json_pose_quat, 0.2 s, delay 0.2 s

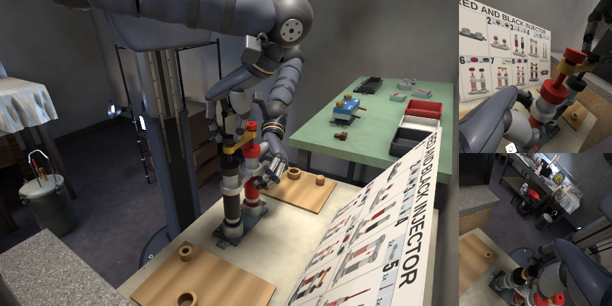R 463 -30 259, 0 0 -100, -83 -56 0, 18, tips 13 30 124, 24 63 125, 6 63 125, -10 41 57, -21 41 52. L 426 48 106, 7 -82 -57, -100 -9 0, 30, tips 15 -26 124, 24 -70 125, 5 -71 125, -10 -43 56, -22 -42 51. Base. Camera 883 -253 475, -78 41 -47, 49 87 -6
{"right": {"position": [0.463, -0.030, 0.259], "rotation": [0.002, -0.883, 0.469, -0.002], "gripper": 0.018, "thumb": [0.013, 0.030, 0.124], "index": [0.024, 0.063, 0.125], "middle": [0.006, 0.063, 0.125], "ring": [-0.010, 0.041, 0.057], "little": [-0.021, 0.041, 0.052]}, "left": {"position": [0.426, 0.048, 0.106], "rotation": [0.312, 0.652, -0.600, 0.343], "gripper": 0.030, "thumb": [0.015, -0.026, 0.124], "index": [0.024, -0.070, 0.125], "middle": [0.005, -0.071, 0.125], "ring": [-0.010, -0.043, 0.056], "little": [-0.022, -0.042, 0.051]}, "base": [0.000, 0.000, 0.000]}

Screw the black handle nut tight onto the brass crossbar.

{"right": {"position": [0.465, -0.033, 0.255], "rotation": [0.000, -0.590, 0.807, -0.003], "gripper": 0.003, "thumb": [0.019, 0.057, 0.114], "index": [0.021, 0.048, 0.120], "middle": [0.006, 0.051, 0.120], "ring": [-0.010, 0.043, 0.056], "little": [-0.021, 0.041, 0.051]}, "left": {"position": [0.425, 0.049, 0.102], "rotation": [0.312, 0.654, -0.600, 0.340], "gripper": 0.015, "thumb": [0.016, -0.060, 0.110], "index": [0.022, -0.051, 0.119], "middle": [0.005, -0.053, 0.119]}}
